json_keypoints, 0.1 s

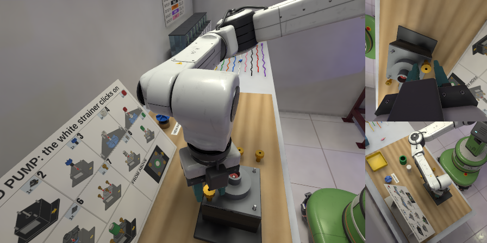R 714 241 138, 0 0 -100, 89 46 0, 39. Base. Camera 691 446 494, 23 -74 -63, -97 -21 -10
{"arm": {"points": [714.0, 241.3, 258.1, 687.9, 227.5, 138.0, 740.5, 254.6, 138.1]}, "base": [0.0, 0.0, 0.000]}

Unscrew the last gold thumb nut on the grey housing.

{"arm": {"points": [714.2, 241.3, 257.7, 700.5, 233.9, 137.7, 728.3, 248.3, 137.7]}}
